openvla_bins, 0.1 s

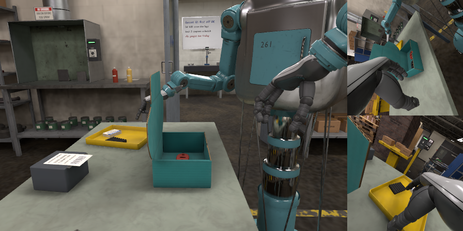R -107 15 1037, -17 98 0, -98 -17 -1, 62, tips 15 -6 125, 15 100 125, 6 43 74. L 219 12 493, -32 95 6, 45 21 -87, 60, tips 15 -10 125, 21 -84 125, 4 -85 125. Base. Camera 370, -2 -97 -25

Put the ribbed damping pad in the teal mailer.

115 131 128 122 140 128 167 128 128 128 128 128 128 128 128 128 128 128 128 128 128 128 159 128 128 128 128 128 128 128 128 128 128 128 128
